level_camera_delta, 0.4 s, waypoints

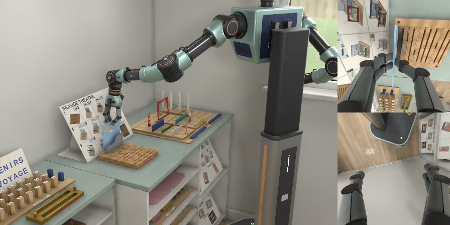R 657 812 2202, 0 100 0, -80 0 60, 126, tips 0 -75 146, 12 74 147, -12 74 147. L -282 716 1949, -12 99 -1, 87 10 -49, 0, tips 0 8 145, 12 -6 146, -12 -6 146. Base. Camera 882, 0 32 95, 100 0 0

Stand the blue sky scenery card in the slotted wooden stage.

R500500500500500500500t500500500i500500500m500500500 L499508498t500471480i500524486m500524486 B500500500
